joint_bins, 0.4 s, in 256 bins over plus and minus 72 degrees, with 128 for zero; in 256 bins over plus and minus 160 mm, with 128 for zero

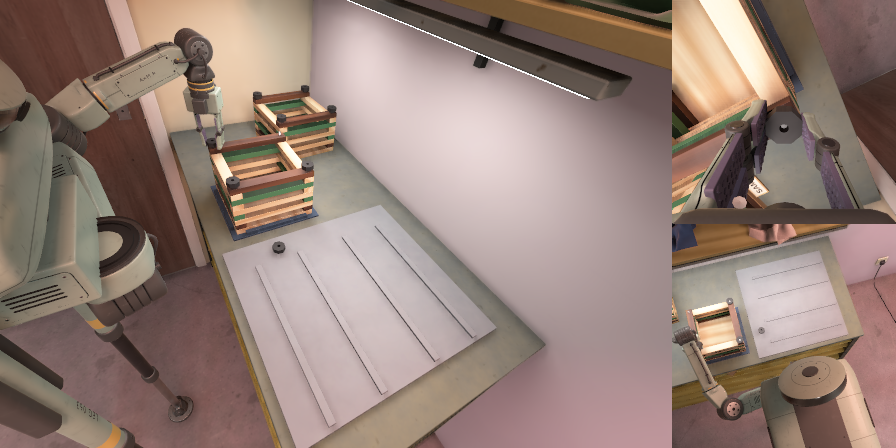R joints -106 110 71 89 -110 -108 130, 489 428 188, 0 0 -100, -88 48 0, 32. Torso joints 619. Base. Camera 357 -448 674, 41 59 -69, 87 -49 10

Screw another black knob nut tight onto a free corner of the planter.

128 128 128 128 128 128 134 47 128 128 128 128
